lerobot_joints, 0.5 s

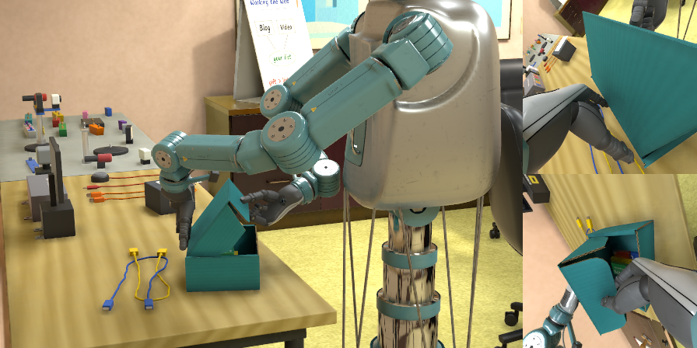R joints 56 19 -126 108 -40 -80 -81, 379 7 936, 77 55 32, 39 -1 -92, 0, tips 12 39 124, 17 52 125, 6 45 62. L joints 55 9 -58 56 64 -72 -57, 509 61 866, 2 25 -97, 0 97 25, 63, tips 15 7 124, 16 -100 126, 6 -44 74. Torso joints 397. Base. Camera 409 1787 1416, -4 -97 -23, -100 5 -2
{"right_j1.pos": 55.9, "right_j2.pos": 19.1, "right_j3.pos": -125.6, "right_j4.pos": 107.7, "right_j5.pos": -40.3, "right_j6.pos": -79.9, "right_j7.pos": -80.7, "right_grip.pos": 0, "right_thumb_x.pos": 12.3, "right_thumb_y.pos": 39.4, "right_thumb_z.pos": 123.7, "right_index_x.pos": 16.6, "right_index_y.pos": 52.0, "right_index_z.pos": 124.8, "right_middle_x.pos": 6.2, "right_middle_y.pos": 45.3, "right_middle_z.pos": 62.3, "left_j1.pos": 55.3, "left_j2.pos": 9.1, "left_j3.pos": -58.1, "left_j4.pos": 55.8, "left_j5.pos": 64.1, "left_j6.pos": -72.1, "left_j7.pos": -56.9, "left_grip.pos": 66, "left_thumb_x.pos": 14.9, "left_thumb_y.pos": 7.0, "left_thumb_z.pos": 124.4, "left_index_x.pos": 15.9, "left_index_y.pos": -99.5, "left_index_z.pos": 125.8, "left_middle_x.pos": 6.4, "left_middle_y.pos": -43.5, "left_middle_z.pos": 73.9, "t1.pos": 396.9, "forward.pos": 0.0, "left.pos": 0.0, "turn_left.pos": 0.0}

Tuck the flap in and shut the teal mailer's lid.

{"right_j1.pos": 58.5, "right_j2.pos": 21.4, "right_j3.pos": -122.6, "right_j4.pos": 112.4, "right_j5.pos": -28.3, "right_j6.pos": -73.9, "right_j7.pos": -81.4, "right_grip.pos": 0, "right_thumb_x.pos": 14.2, "right_thumb_y.pos": 35.8, "right_thumb_z.pos": 123.7, "right_index_x.pos": 16.2, "right_index_y.pos": 56.3, "right_index_z.pos": 124.7, "right_middle_x.pos": 6.2, "right_middle_y.pos": 45.2, "right_middle_z.pos": 62.1, "left_j1.pos": 56.4, "left_j2.pos": 7.6, "left_j3.pos": -61.4, "left_j4.pos": 58.6, "left_j5.pos": 57.4, "left_j6.pos": -75.8, "left_j7.pos": -43.3, "left_grip.pos": 65, "left_thumb_x.pos": 15.0, "left_thumb_y.pos": 6.3, "left_thumb_z.pos": 124.4, "left_index_x.pos": 18.2, "left_index_y.pos": -101.4, "left_index_z.pos": 124.4, "left_middle_x.pos": 6.3, "left_middle_y.pos": -43.9, "left_middle_z.pos": 73.4, "t1.pos": 396.7, "forward.pos": 0.0, "left.pos": -0.1, "turn_left.pos": 0.0}
